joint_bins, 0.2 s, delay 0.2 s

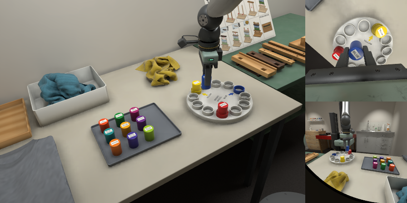R joints 57 25 -12 114 8 41 -44, 220 -423 891, 0 0 -100, -50 -86 0, 33. Torso joints 482. Base. Camera 715 156 1361, -34 -73 -60, -87 48 -9

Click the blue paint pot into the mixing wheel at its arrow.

145 122 125 138 129 124 107 54 128 128 128 128
